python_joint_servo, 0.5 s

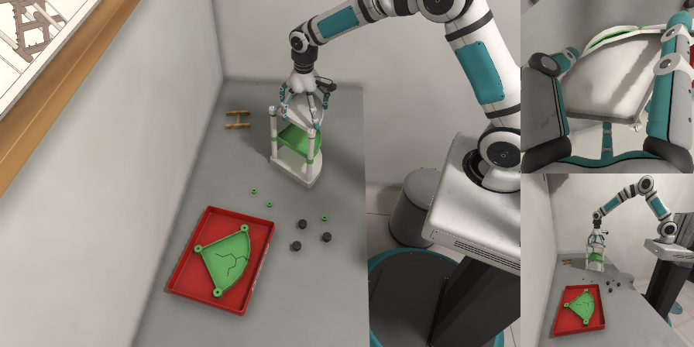R joints 12 35 94 0 51 -42, 623 -121 266, 0 0 -100, 87 50 0, 129, tips 0 -74 147, 106 -35 135, 43 59 147, -42 58 147, -105 -34 136. Torso joints 706. Base. Camera 233 787 1110, 34 -54 -77, -88 -48 -5
arm.servo_j([0.213, 0.609, 1.635, -0.002, 0.897, -0.737])
arm.gripper.move(0.129)
arm.move_thumb(0.000, -0.074, 0.147)
arm.move_index(0.106, -0.035, 0.135)
arm.move_middle(0.043, 0.059, 0.147)
arm.move_ring(-0.042, 0.058, 0.147)
arm.move_little(-0.105, -0.034, 0.136)
torso.move(0.706)
base.move(0.000, 0.000, 0.000)

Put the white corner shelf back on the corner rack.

arm.servo_j([0.215, 0.624, 1.639, 0.002, 0.877, -0.746])
arm.gripper.move(0.114)
arm.move_thumb(0.000, -0.042, 0.145)
arm.move_index(0.100, -0.033, 0.140)
arm.move_middle(0.023, 0.033, 0.145)
arm.move_ring(-0.022, 0.033, 0.145)
arm.move_little(-0.100, -0.033, 0.140)
